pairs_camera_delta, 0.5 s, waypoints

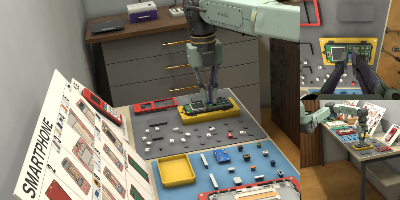R 158 -12 1092, 14 91 39, 98 -17 5, 9. Base. Camera 1259, -14 -91 -39

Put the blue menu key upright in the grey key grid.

position x=+1 y=+6 z=+2 rotation rx=+0.0 ry=-0.2 rz=+0.1 grip=-1 | base forward=+0 left=+0 turn_left=+0.0
